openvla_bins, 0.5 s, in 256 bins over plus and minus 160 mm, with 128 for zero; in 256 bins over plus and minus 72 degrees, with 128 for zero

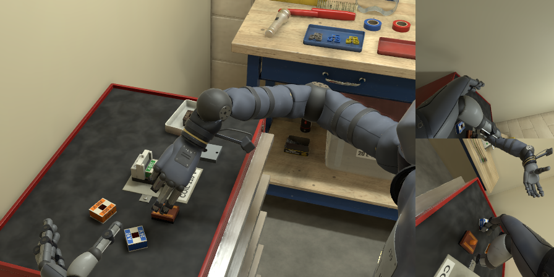R -90 124 1236, -44 62 65, -29 59 -76, 51, tips 15 14 125, 24 80 125, 6 80 125, -10 40 66, -21 39 59. L -196 139 900, 18 -72 67, 95 -3 -30, 96, tips 15 12 123, 21 -106 124, 4 -106 125, -13 -107 122, -28 -104 102. Camera 918, 0 -79 -61

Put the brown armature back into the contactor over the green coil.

127 144 141 128 129 128 131 128 130 128 128 126 128 128 126 128 128 128 128 128 128 128 128 128 128 128 128 128 255 128 128 128 128 128 128 128 128 128 128 128 128 128 128 128
